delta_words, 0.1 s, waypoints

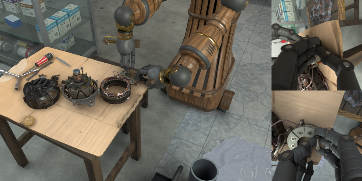R -52 698 914, 0 100 -1, 14 1 99, 6, tips 0 -10 144, 23 5 146, 0 14 146, -23 3 146. L 14 716 857, -55 54 64, 34 84 -42, 0, tips 0 7 144, 23 -4 146, 0 -7 147, -23 -8 148. Camera 1242, -1 68 74, 100 2 0

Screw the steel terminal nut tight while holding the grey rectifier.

R left 1 down 1 cw 6 open 1t500499500i500501500m500501500r500500500 L down 1 tipaway 1 tipright 1t500498500i500501500m500505498r500504498
